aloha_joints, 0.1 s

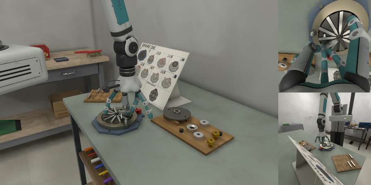R joints 13 45 118 -1 17 -32, 483 -97 58, 0 0 -100, 94 34 0, 5, tips 0 -10 146, 89 -29 145, 6 8 147, -6 8 147, -90 -29 144. Torso joints 856. Base. Camera -108 -552 433, 76 53 -37, 56 -83 -3
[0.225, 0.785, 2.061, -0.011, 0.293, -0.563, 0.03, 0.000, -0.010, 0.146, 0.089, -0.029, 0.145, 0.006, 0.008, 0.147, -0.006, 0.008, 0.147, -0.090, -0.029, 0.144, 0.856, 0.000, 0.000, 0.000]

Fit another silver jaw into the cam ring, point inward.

[0.225, 0.810, 2.049, -0.014, 0.282, -0.552, 0.00, 0.000, 0.003, 0.139, 0.089, -0.029, 0.145, -0.003, -0.003, 0.139, 0.001, -0.001, 0.141, -0.089, -0.029, 0.145, 0.856, 0.000, 0.000, 0.000]
